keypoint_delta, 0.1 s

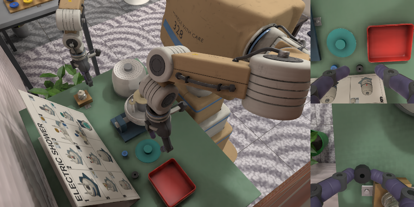R -294 790 708, 1 100 0, 55 0 -84, 18, tips 0 -17 146, 0 17 146. L 7 645 339, 0 100 0, 56 0 -83, 34, tips 0 26 146, 0 -25 146. Base. Camera 831, 0 80 60, 100 0 0

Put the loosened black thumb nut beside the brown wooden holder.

R501513501507499487491499512t500514495i500481492 L500500500503500496498500504i500500500
